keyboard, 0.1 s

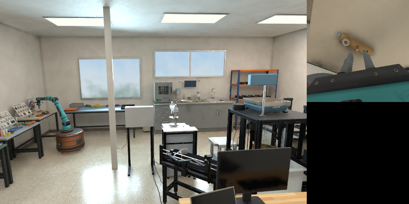R -2781 808 4287, 0 100 0, 74 0 -68, 30. Base. Camera 897, 0 16 99, 100 1 0

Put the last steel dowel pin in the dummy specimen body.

> f8 w1
